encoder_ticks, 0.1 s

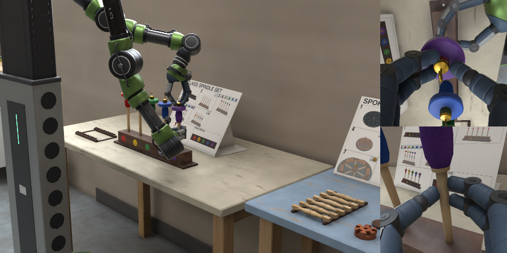R joints 61 4 31 64 -107 -59, 378 -279 145, 94 35 0, 35 -94 0, 6, tips 0 -12 145, 12 12 146, -12 12 146. L joints -55 46 33 25 -109 42, 381 -276 261, 3 0 -100, -97 26 -3, 12, tips 0 16 144, 12 -13 146, -12 -15 146. Torso joints 837. Base. Camera -1141 -1767 740, 70 66 -26, 68 -73 0
2741,2093,2403,2771,826,1377,6,0,-12,145,12,12,146,-12,12,146,1423,2573,2429,2329,808,2526,12,0,16,144,12,-13,146,-12,-15,146,837,0,0,2048

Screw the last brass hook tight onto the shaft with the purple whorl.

2745,2056,2454,2807,840,1399,0,0,1,139,12,3,142,-12,1,142,1436,2529,2512,2402,846,2688,11,0,15,144,12,-12,145,-12,-14,146,836,0,0,2048
